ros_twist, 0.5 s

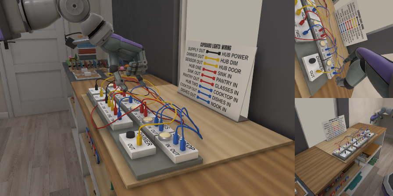R 646 -160 1063, 10 -39 -91, 97 25 0, 27, tips 15 16 122, 15 80 123, 6 36 87, -9 32 78, -18 32 70. Base. Camera 358 -682 1212, 51 81 -30, 84 -54 -1

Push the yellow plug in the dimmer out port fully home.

finished: true
